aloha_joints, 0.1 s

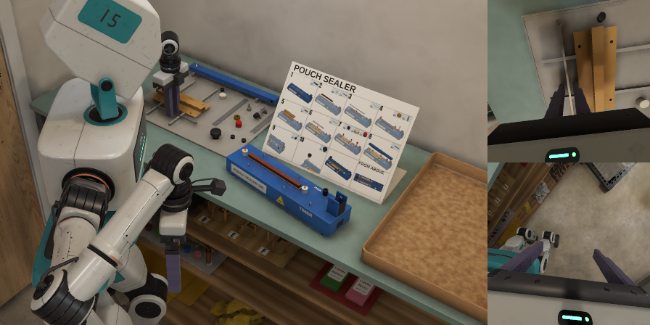R joints 160 78 -117 125 -53 116 -128, 261 -340 265, 0 0 -100, 0 -100 0, 128. L joints 90 129 -95 122 -92 86 -41, 167 549 24, 0 0 -100, 57 82 0, 21. Torso joints 342. Base. Camera 362 -1222 1250, 2 77 -63, 100 0 3
[1.576, 2.248, -1.658, 2.128, -1.614, 1.499, -0.724, 0.16, 2.799, 1.356, -2.039, 2.179, -0.918, 2.021, -2.226, 1.00, 0.342, 0.000, 0.000, 0.000]

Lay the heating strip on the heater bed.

[1.576, 2.248, -1.658, 2.128, -1.614, 1.499, -0.724, 0.00, 2.799, 1.356, -2.039, 2.179, -0.918, 2.021, -2.226, 1.00, 0.342, 0.000, 0.000, 0.000]
